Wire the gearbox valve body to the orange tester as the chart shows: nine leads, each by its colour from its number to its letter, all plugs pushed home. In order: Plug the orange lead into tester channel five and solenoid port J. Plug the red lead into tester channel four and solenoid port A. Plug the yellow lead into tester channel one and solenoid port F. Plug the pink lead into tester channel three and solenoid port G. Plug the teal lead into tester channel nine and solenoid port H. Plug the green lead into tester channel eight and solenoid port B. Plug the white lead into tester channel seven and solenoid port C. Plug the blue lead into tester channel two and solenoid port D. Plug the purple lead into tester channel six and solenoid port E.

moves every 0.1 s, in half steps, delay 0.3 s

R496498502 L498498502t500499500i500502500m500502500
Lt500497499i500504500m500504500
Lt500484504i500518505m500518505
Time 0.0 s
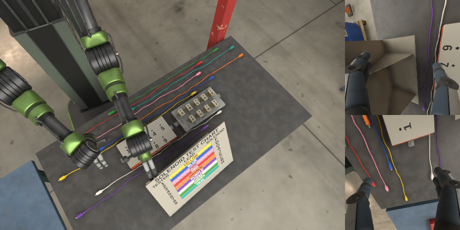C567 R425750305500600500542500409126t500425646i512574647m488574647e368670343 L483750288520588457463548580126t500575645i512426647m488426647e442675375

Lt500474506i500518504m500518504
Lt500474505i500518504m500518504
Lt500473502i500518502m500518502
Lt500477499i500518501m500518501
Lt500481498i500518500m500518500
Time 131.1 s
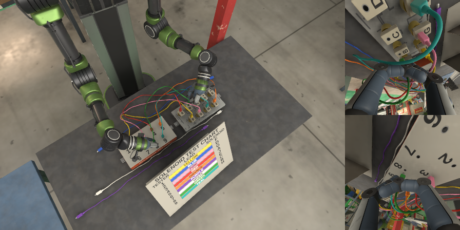C567 R483768320541587527411531533000t500486646i512479598m488506642e404727387 L531766375465588468512470405000t500514646i512522598m488493643e485732468

hold
R498502504498500496500 L500504500508500504500
R498506504494500494500 L500508498514500508500
R498510504 L500510498514500508500
R498512502496500496500 L500512500
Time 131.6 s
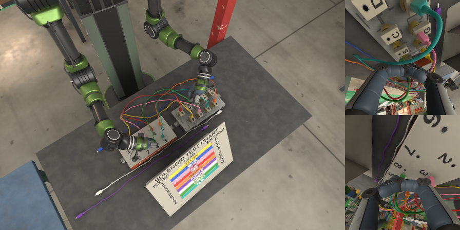C567 R483768320540588526411531533000t500486646i512479598m488506642e404727387 L531766375465588468512470405000t500514646i512522598m488493643e485732468

R498514502 L498514502
R498516504 L498516502
R498514504 L498514502
R500512504 L498514502
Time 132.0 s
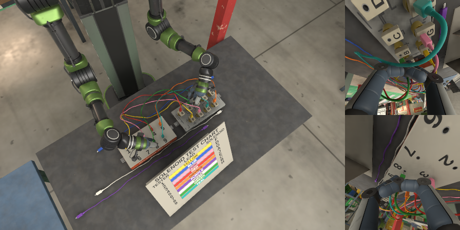C567 R483770320543587524412534532000t500486646i512479598m488506642e403727389 L531768374462588473513476404000t500514646i512522598m488493643e488732465

R500510502 L498512502
hold
hold
hold
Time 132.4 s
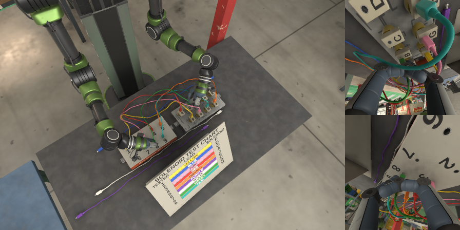C567 R482772320543587524412535532000t500486646i512479598m488506642e403727389 L531770374462588473513476404000t500514646i512522598m488494643e488732465

R500504502t500518494m500485492
Rt500519493
Rt500518493
Rm500483491
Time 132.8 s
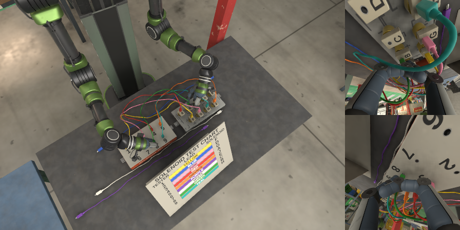C567 R482772320543587524412535532000t500486646i512479598m488506642e403727389 L532770374462588473513476404000t500514646i512522598m488494643e488732465

Rt500516494
hold
hold
hold
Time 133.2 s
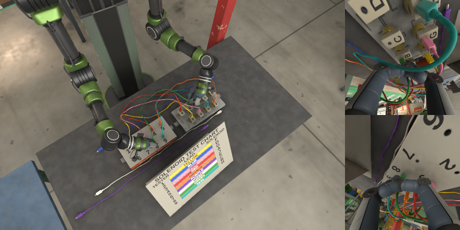C567 R482772320543587524412535532000t500488646i512479598m488508642e403727389 L532770374462588473513476404000t500514646i512522598m488494643e488732465

hold
R500510502502500500500 L496510502502500496500
R500516502502500498500 L494514502504500494500
R500520502 L494520502
R500524502502500500500 L494522502
L496520502
hold
R498512504 L496512502
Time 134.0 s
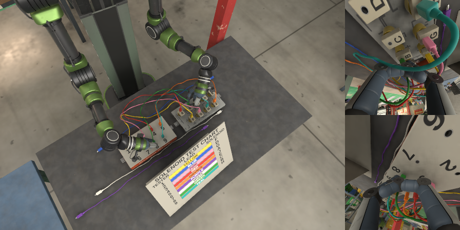C567 R482773320545586525413536532000t500488646i512479598m488508642e403727388 L531771374464589474512477404000t500514646i512522598m488494643e488732466

R498508504 L496508500
L496506500
hold
hold
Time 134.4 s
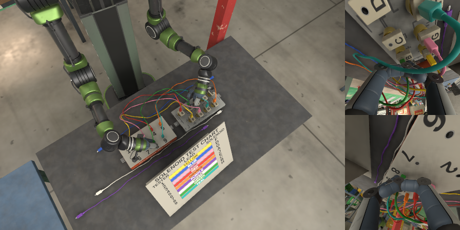C567 R483773320545586525413536533000t500487646i512479598m488508642e404727388 L531772375464589474512477404000t500514646i512522598m488494642e488732466

Lt500504499m500497500
Lt500512499m500492500
Lt500510499m500493499
R498508504 Lt500511499m500492499
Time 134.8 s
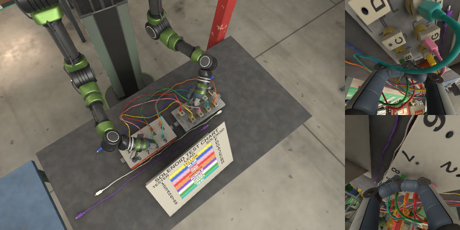C567 R483773320544586525412536533000t500488646i512479598m488508642e403727388 L531771375464590474512477403000t500514646i512522598m488493642e488732466

Lt500501501m500492503
Lt500496501m500496504
Lt500494501m500499503
Lt500495500m500500502
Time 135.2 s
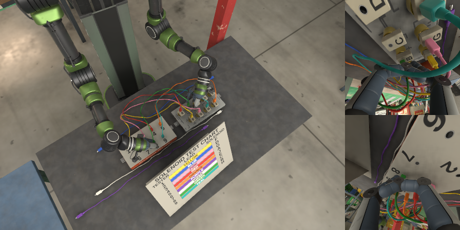C567 R483773320544586525412536533000t500488646i512479598m488508642e403727388 L531772375464590475512478403005t500526644i512522598m488485641e487732466

hold
Lm500500501
hold
hold
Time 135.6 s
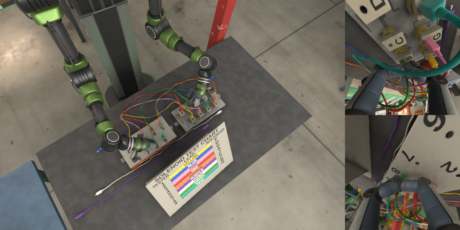C567 R483773320544586525412536533000t500488646i512479598m488508642e403727388 L531772375464590475512478403001t500520645i512522598m488482646e487732466

hold
hold
Rt500513495m500487494
Rt500489499m500509500
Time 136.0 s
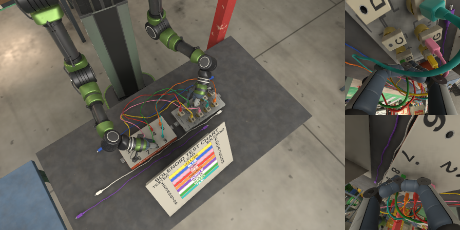C567 R483773320544586525412536533000t500488646i512479598m488508642e403727388 L531772375464590475512478403000t500519645i512522598m488482646e487732466

Rt500491498m500507499
Rt500492497m500507499
R500500502t500493499m500510501
Rt500499501m500506504
Rt500502501m500501503
Rt500504501m500498502
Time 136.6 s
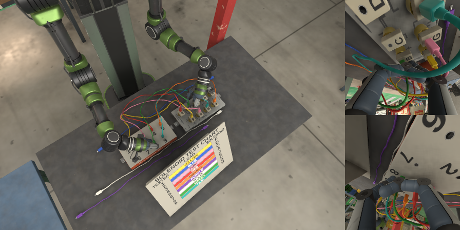C567 R482775320544586525412535533000t500479644i512479598m488514641e403727389 L531772374464590475512478403000t500519645i512522598m488482646e487732466

Rm500499502
Rm500500502
Rt500501500
Rm500500501
Rm500501501
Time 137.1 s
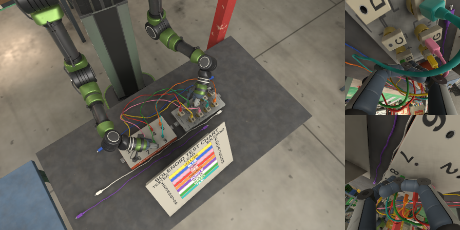C567 R483775320544586525412535533001t500480645i512479598m488518646e403727389 L531772375464590475512478403000t500519645i512522598m488482646e487732466

Rm500502502
hold
R500496498m500503502 L502496500
R498488494 L506492498
R496470488m500504500 L512476500
R492446484 L518452502
R488418486m500499498 L516422506
R486394494m500498499 L510396510
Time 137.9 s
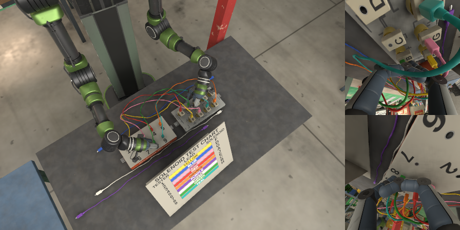C567 R482774320544586525412535533001t500481645i512479598m488518648e403727388 L531772374464590475512478403000t500519645i512522598m488482646e488732466

R486386502 L502384512
R486392506 L498384512
R490410506m500499500 L496402510
R492434504 L498428508
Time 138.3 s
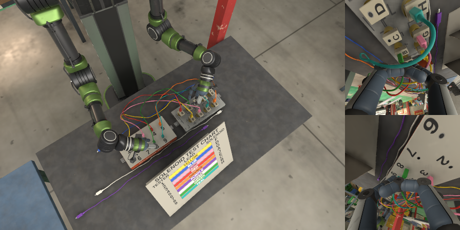C567 R481763317544586525412535533001t500481645i512479598m488519647e403726387 L534762375464590475512478403000t500519645i512522598m488482646e489732464

R496458504 L498456504
R496478504
L498490502
hold
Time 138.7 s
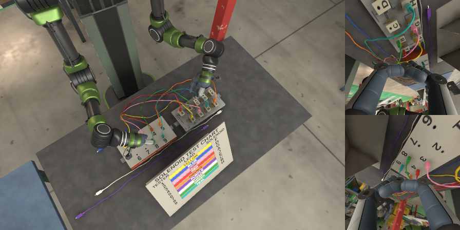C567 R479748318544586525412535533001t500481645i512479598m488518646e404726386 L534746376464590474512477403000t500519645i512522598m488482646e492732462

hold
hold
hold
hold
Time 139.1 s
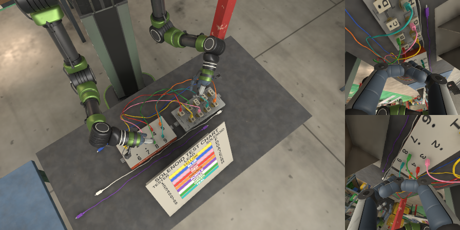C567 R479746318544586525412535533000t500481645i512479598m488518646e404726385 L534743376464590475512478403000t500519645i512522598m488482646e493732461

hold
L500500502
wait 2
R494496496498500502500 L502496500502502498500
R488494490494502506500 L508494500504504496500
R476490478488504514500 L518490496506510492500
R462488466484506522500 L528486494508514490500
R450490454478508530500 L538486490512518486500
R440494444474508536500 L546490488516522484500
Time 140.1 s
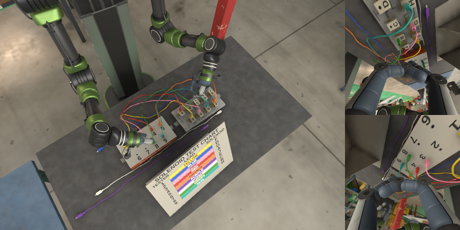C567 R479745317543587524412535532000t500481645i512479598m488518646e404726385 L534743376464590476511479403000t500519645i512522598m488482646e494731460

R434498438472510540500 L552496486518524482500
R432504436472510540500 L554502484518524480500
R430510436472510542500 L556508484518524480500
R432514438472510542500 L554514486518526480500
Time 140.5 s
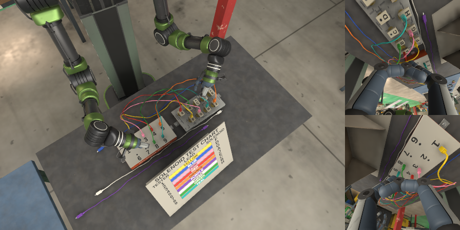C567 R472744311531594514409526533000t500481645i512479598m488518646e404725383 L540742375468594484502484401000t500519645i512522598m488482646e500730454

R432518438470510542500 L554520486518526480500
R434522438470510542500 L550524486518526482500
R434528438470510542500 L550528484518524482500
R436532440472510542500 L548530484518524480500
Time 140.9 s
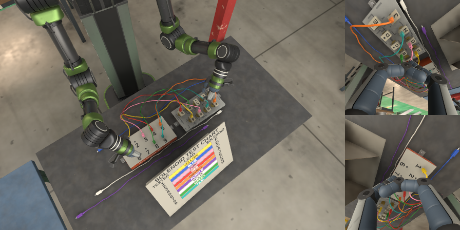C567 R461746300510599498407510535000t500481645i512479598m488518646e405724381 L549743373477597498487495401000t500519645i512522598m488482646e508728446

R436536442472510542500 L546534482518524480500
R438540442472510542500 L544536482518526480500
R438544444470510542500 L542538478518526482500
R440550446470510542500 L540542478518526482500
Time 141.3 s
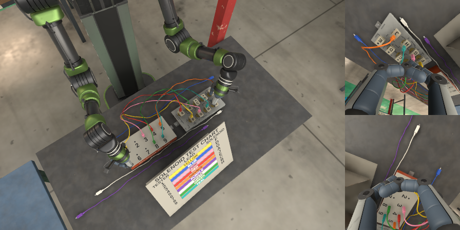C567 R450750289487598482408495540000t500481645i512479598m488518646e406724380 L557748371487599510473506404000t500519645i512522598m488482646e513725439

R444556448470508542500 L538546478516526480500
R446564450470508542500 L536552478516524480500
R452572456470506542500 L528558484516524480500
R458580462472506542500 L518564494516522480500
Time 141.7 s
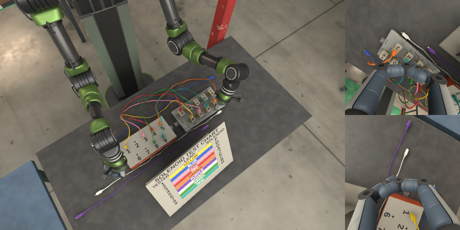C567 R440757279464588470414481547000t500481645i512479598m488518646e407724381 L565754368499598521462519410000t500519645i512522598m488482646e517721433

R468582472474502538500 L502566508514520480500
R476580478476500534500 L492564520512516482500
R484566488480498526500 L484550524508512486500
R490548494486498518500 L484536522506508490500
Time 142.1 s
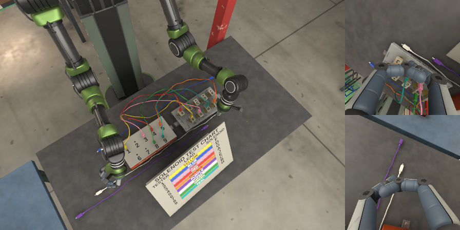C567 R431767271444572459422470554000t500481645i512479598m488518646e408723381 L570763365513595530453532418000t500519645i512522598m488482646e518719429

R494528500492500510500 L488520516
hold
L498502504500500498500
hold
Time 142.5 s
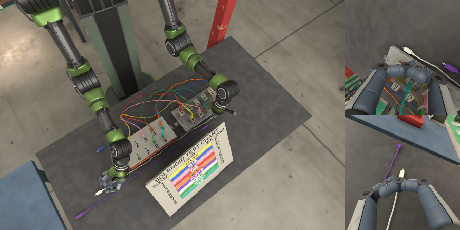C567 R428778268433557452427464558000t500481645i512479598m488518646e410722379 L569772368523591534450541424000t500519645i512522598m488482646e513722431

hold
L498498502
L498504502
L500514504
